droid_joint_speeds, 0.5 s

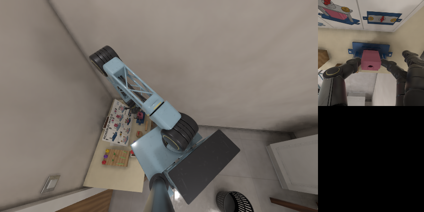R joints -14 69 -6 111 3 6 47, 561 52 96, -7 -10 -99, 78 -62 1, 50, tips 0 -38 176, 30 95 176, 0 36 178, -30 95 177. Torso joints 847. Base. Camera -5 165 1181, 41 -29 -86, -58 -82 0

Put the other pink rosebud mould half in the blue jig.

[0.00, 0.03, 0.00, -0.02, 0.00, -0.01, 0.00, 0.77, 0.000, 0.000, 0.000, 0.000, 0.000, 0.000, 0.000, 0.000, 0.000, 0.000, 0.000, 0.000, 0.000, 0.000, 0.000, 0.000]
